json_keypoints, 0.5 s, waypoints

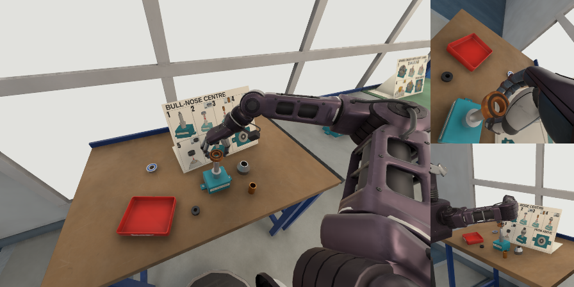R 438 -153 177, 0 0 -100, 34 94 0, 40, tips 13 12 104, 20 65 105, 5 65 105, -8 34 50, -18 33 45. Base. Camera 129 -33 526, 69 -26 -67, -36 -93 0
{"arm": {"points": [438.0, -153.5, 297.1, 427.9, -181.3, 177.1, 448.3, -125.1, 177.2], "thumb": [13.3, 12.2, 104.5], "index": [19.9, 64.7, 105.5], "middle": [5.1, 64.6, 105.0], "ring": [-8.2, 33.9, 49.6], "little": [-17.7, 33.1, 44.8]}, "base": [0.0, 0.0, 0.000]}

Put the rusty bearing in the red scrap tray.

{"arm": {"points": [424.1, -75.1, 295.7, 416.4, -95.9, 175.7, 431.7, -53.8, 175.8], "thumb": [14.7, 30.5, 101.3], "index": [18.8, 54.5, 104.0], "middle": [5.1, 55.6, 102.7], "ring": [-8.2, 34.8, 48.0], "little": [-17.8, 34.0, 43.2]}, "base": [0.0, 0.1, 0.000]}
